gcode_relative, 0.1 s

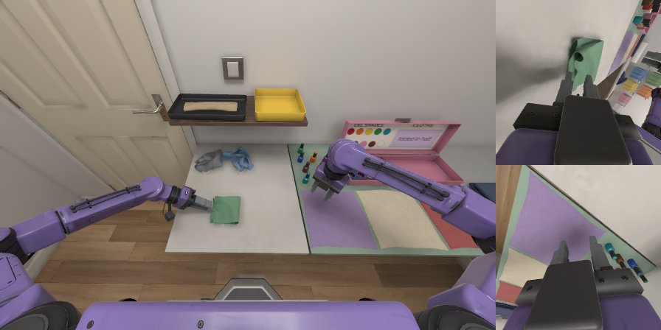R 447 -275 136, -1 0 -100, 70 71 -1, 43. L 440 171 45, 0 -79 -62, -1 -62 79, 24. Base. Head 0 50. Camera 127 -1 679, 64 0 -77, 0 -100 0

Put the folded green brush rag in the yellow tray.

T1 G91 G1 X0.2 Y21.9 Z-5.0 A-0.1 B0.0 C3.2 S41.1
T2 G91 G1 X-0.3 Y4.9 Z3.2
